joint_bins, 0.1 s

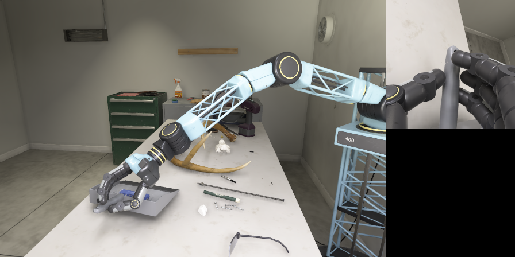R joints 26 68 15 55 66 11 -45, 1129 -297 87, 84 1 -54, 39 -69 60, 20, tips 0 -19 173, 30 10 174, 0 24 179, -30 15 176. Torso joints 607. Camera 1330 385 493, -57 -77 -27, -80 60 -1

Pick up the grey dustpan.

141 128 148 136 153 124 90 9 128 128 128 128 128 128 128 128 128 128 128 128 128
